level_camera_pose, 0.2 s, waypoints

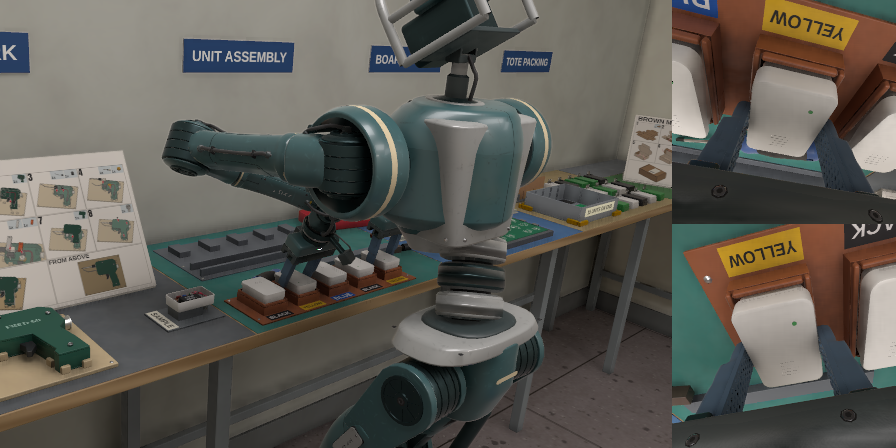R 159 572 1572, -17 97 19, -73 1 -69, 54. L -35 573 1390, -28 91 31, -73 0 -68, 54. Base. Camera 618, 3 30 95, 100 -9 0
R540643643483597519427501431054 L491643598472591531427500432054 B500500500

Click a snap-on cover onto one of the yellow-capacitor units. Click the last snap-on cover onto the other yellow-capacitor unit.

R540642643483597518427500431045 L491642598472591529427500432045 B501500500
